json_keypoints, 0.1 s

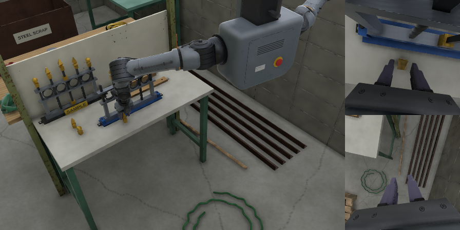R 460 -347 375, 22 14 -97, 54 -84 0, 27. L 438 526 56, 26 5 -96, 17 -99 0, 41. Base. Camera -948 843 1260, 68 -31 -66, -45 -89 -5
{"right": {"points": [434.1, -363.5, 490.5, 447.7, -327.4, 374.5, 472.7, -366.8, 374.5]}, "left": {"points": [407.0, 520.2, 171.4, 443.1, 495.7, 55.6, 433.0, 555.8, 55.7]}, "base": [0.0, 0.0, 0.000]}

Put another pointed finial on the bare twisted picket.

{"left": {"points": [411.2, 520.6, 153.5, 447.1, 496.0, 37.6, 437.0, 556.1, 37.7]}, "base": [0.0, 0.1, 0.000]}
